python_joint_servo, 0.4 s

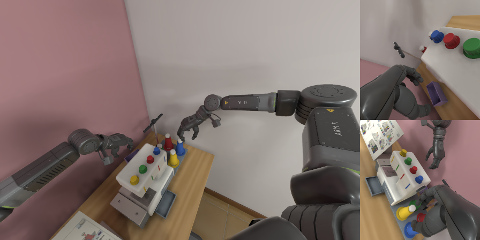R joints 104 56 -118 100 -56 45 130, 447 -207 314, 0 0 -100, 25 97 0, 34, tips 14 22 124, 24 71 126, 6 71 125, -10 41 66, -21 39 60. L joints 60 40 -67 100 59 -59 -8, 516 121 264, 19 13 -97, -53 85 2, 52, tips 15 -13 124, 24 -81 126, 7 -80 125, -10 -40 66, -22 -39 60. Torso joints 399. Base. Camera 73 -29 781, 72 -26 -64, -33 -94 0
right.servo_j([1.819, 0.984, -2.064, 1.747, -0.974, 0.779, 2.260])
right.gripper.move(0.034)
right.move_thumb(0.014, 0.022, 0.124)
right.move_index(0.024, 0.071, 0.126)
right.move_middle(0.006, 0.071, 0.125)
right.move_ring(-0.010, 0.041, 0.066)
right.move_little(-0.021, 0.039, 0.060)
left.servo_j([1.043, 0.707, -1.162, 1.737, 1.036, -1.027, -0.134])
left.gripper.move(0.052)
left.move_thumb(0.015, -0.013, 0.124)
left.move_index(0.024, -0.081, 0.126)
left.move_middle(0.007, -0.080, 0.125)
left.move_ring(-0.010, -0.040, 0.066)
left.move_little(-0.022, -0.039, 0.060)
torso.move(0.399)
base.move(0.000, 0.000, 0.000)

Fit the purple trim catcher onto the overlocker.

right.servo_j([1.818, 0.982, -2.064, 1.745, -0.973, 0.780, 2.260])
right.move_thumb(0.015, 0.022, 0.124)
right.move_little(-0.021, 0.039, 0.059)
left.servo_j([1.028, 0.693, -1.166, 1.676, 1.045, -0.991, -0.182])
left.gripper.move(0.039)
left.move_thumb(0.015, -0.022, 0.124)
left.move_index(0.024, -0.071, 0.126)
left.move_middle(0.007, -0.071, 0.125)
left.move_little(-0.021, -0.039, 0.060)
